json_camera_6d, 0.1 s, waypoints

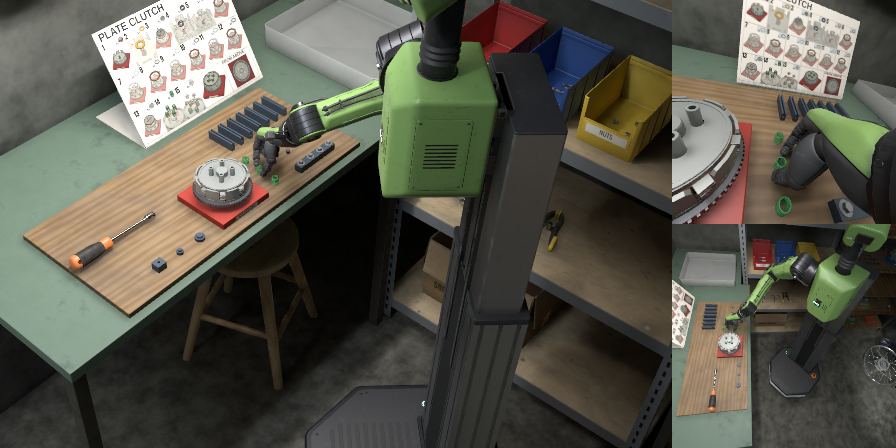R -180 -137 2215, -30 77 56, -43 -63 64, 13, tips 15 27 125, 16 67 126, 6 43 67, -10 41 62. Base. Camera 2317, 4 -73 -69
{"arm": {"position": [-0.180, -0.137, 2.215], "rotation": [-0.850, 0.045, -0.524, -0.430, -0.633, 0.644], "gripper": 0.013, "thumb": [0.015, 0.027, 0.125], "index": [0.016, 0.067, 0.126], "middle": [0.006, 0.043, 0.067], "ring": [-0.010, 0.041, 0.062]}, "base": [0.000, 0.000, 0.000]}

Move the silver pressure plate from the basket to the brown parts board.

{"arm": {"position": [-0.180, -0.140, 2.212], "rotation": [-0.842, 0.055, -0.537, -0.446, -0.632, 0.634], "gripper": 0.013, "thumb": [0.015, 0.027, 0.125], "index": [0.015, 0.067, 0.126], "middle": [0.006, 0.043, 0.073], "ring": [-0.010, 0.040, 0.065]}, "base": [0.000, 0.000, 0.000]}
